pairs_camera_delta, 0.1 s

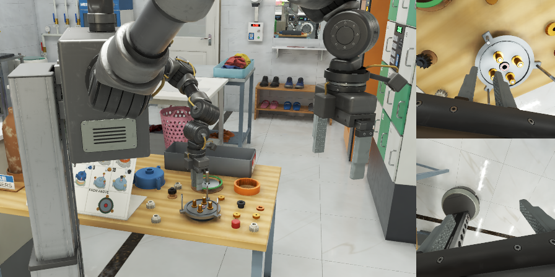R 221 33 698, -1 94 33, 26 32 -91, 110. L -42 174 1513, 0 94 33, 52 28 -80, 28. Base. Camera 765, 1 -94 -33

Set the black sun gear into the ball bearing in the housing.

R: position x=+0 y=-1 z=+0 rotation rx=-0.1 ry=+0.0 rz=+0.0 | L: position x=-42 y=-6 z=+39 rotation rx=-0.1 ry=+0.0 rz=+0.1 | base forward=+0 left=+0 turn_left=+0.0
